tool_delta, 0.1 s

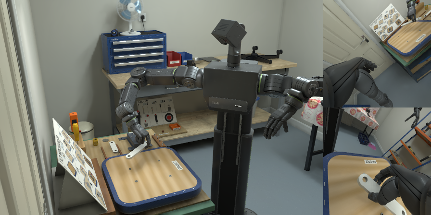R -103 736 1359, 0 100 -1, 84 -1 -54, 26, tips 14 19 104, 20 58 105, 6 58 105, -9 36 47, -18 35 43. L 434 520 1049, 0 100 0, 93 -1 37, 81, tips 13 10 103, 18 -89 104, 3 -90 105, -11 -90 102, -24 -88 86. Base. Camera 890, 0 36 93, 100 1 0

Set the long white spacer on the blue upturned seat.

R506533510501500462485t504534486i498482494m499483493r500500500l500500500 L500500500500500500500
